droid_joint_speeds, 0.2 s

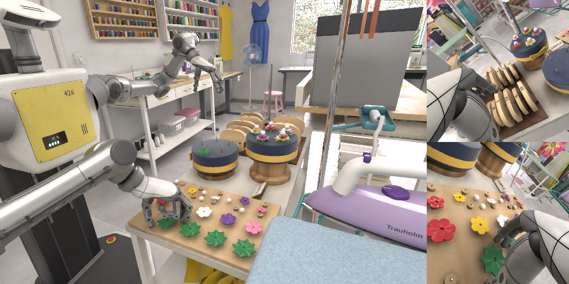R joints 56 51 -55 120 -127 71 -138, 517 -65 32, 0 0 -100, 82 57 0, 63, tips 12 11 134, 26 90 135, 7 90 135, -11 43 71. L joints -10 79 50 113 -94 96 -168, 402 502 270, 0 0 -100, -100 0 0, 104, tips 9 10 133, 25 -112 135, 6 -113 135, -11 -113 131. Torso joints 576. Base. Camera 831 -468 452, -36 85 -38, 93 37 -5

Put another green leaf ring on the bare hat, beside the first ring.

[0.00, 0.00, 0.00, 0.00, 0.00, 0.00, 0.00, 0.43, 0.005, 0.018, 0.000, -0.002, -0.020, 0.000, 0.000, -0.014, 0.000, 0.000, 0.000, 0.000, 0.00, 0.00, 0.00, 0.00, 0.00, 0.00, 0.00, 0.00, 0.000, 0.000, 0.000, 0.000, 0.000, 0.000, 0.000, 0.000, 0.000, 0.000, 0.000, 0.000, 0.000, 0.000, 0.000, 0.00]
